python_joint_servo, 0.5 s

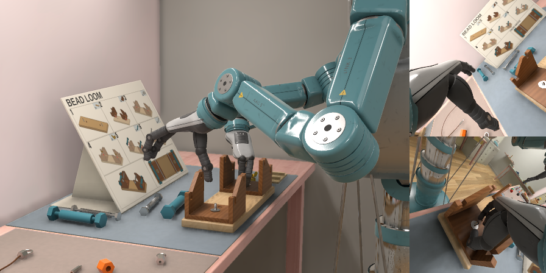R joints 40 25 -52 76 79 -78 -83, 401 -110 29, 0 0 -100, -41 91 0, 17, tips 17 24 107, 17 69 108, 6 43 73. L joints 4 44 -20 129 17 -63 34, 431 240 153, 21 -4 -98, -96 17 -21, 96, tips 15 24 116, 21 -117 118, 4 -118 119. Torso joints 393. Base. Camera -91 1437 471, 36 -92 -19, -93 -36 0
right.servo_j([0.695, 0.435, -0.915, 1.326, 1.382, -1.366, -1.455])
right.gripper.move(0.017)
right.move_thumb(0.017, 0.024, 0.107)
right.move_index(0.017, 0.069, 0.108)
right.move_middle(0.006, 0.043, 0.073)
left.servo_j([0.074, 0.774, -0.356, 2.249, 0.297, -1.103, 0.593])
left.gripper.move(0.096)
left.move_thumb(0.015, 0.024, 0.116)
left.move_index(0.021, -0.117, 0.118)
left.move_middle(0.004, -0.118, 0.119)
torso.move(0.393)
base.move(0.000, 0.000, 0.000)

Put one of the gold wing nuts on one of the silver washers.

right.servo_j([0.689, 0.523, -0.857, 1.542, 1.379, -1.377, -1.213])
right.gripper.move(0.014)
right.move_thumb(0.017, 0.027, 0.106)
right.move_index(0.017, 0.066, 0.107)
left.move_index(0.021, -0.117, 0.117)
left.move_middle(0.004, -0.117, 0.119)
